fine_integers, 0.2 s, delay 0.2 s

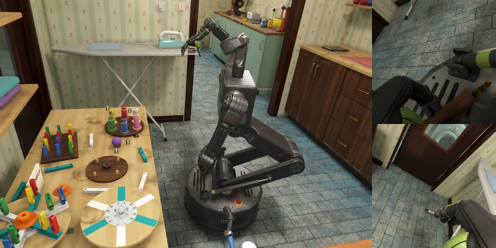R 285 -401 987, 0 0 -100, 100 0 0, 96, tips 15 -12 123, 21 106 124, 4 106 125, -13 107 122, -28 104 102. L 125 -55 277, -9 5 -99, -83 55 10, 16, tips 15 -32 123, 24 -65 125, 7 -63 124, -10 -41 56, -22 -42 51. Base. Camera 231 1383 1437, 3 -87 -49, -100 -6 5
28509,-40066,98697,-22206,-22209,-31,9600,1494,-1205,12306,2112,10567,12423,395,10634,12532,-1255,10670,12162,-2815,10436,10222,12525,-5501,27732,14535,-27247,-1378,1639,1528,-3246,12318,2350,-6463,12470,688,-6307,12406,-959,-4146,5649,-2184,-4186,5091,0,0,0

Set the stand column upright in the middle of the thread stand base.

28494,-40070,98699,-22205,-22207,-25,9600,1492,-1200,12307,2112,10562,12425,393,10631,12533,-1256,10666,12164,-2816,10434,10224,14430,-4012,29824,14533,-27243,-1389,171,1788,-5384,11505,2236,-5304,12109,606,-5371,11984,-1014,-4251,5599,-2158,-4195,5055,4,-3,-2
